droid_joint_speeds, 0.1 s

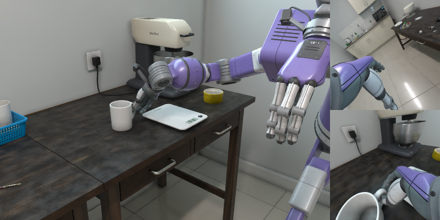R joints -13 53 55 106 23 -98 146, 230 -705 57, 38 -47 -80, -88 -45 -16, 19, tips 15 30 124, 21 64 125, 4 64 126, -13 65 122. L joints 145 17 -83 108 76 -97 90, 483 -47 279, 0 0 -100, -100 0 0, 96, tips 15 12 123, 21 -106 124, 4 -106 125, -13 -107 122. Torso joints 306. Camera 971 103 489, -70 -61 -37, -66 75 -1

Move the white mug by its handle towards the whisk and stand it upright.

[0.00, 0.00, 0.00, 0.00, 0.00, 0.00, 0.00, 0.80, 0.005, 0.033, 0.002, 0.000, -0.026, 0.000, 0.000, -0.030, -0.003, 0.000, -0.025, 0.000, 0.00, 0.00, 0.00, 0.00, 0.00, 0.00, 0.00, 0.00, 0.000, 0.000, 0.000, 0.000, 0.000, 0.000, 0.000, 0.000, 0.000, 0.000, 0.000, 0.000, 0.000]
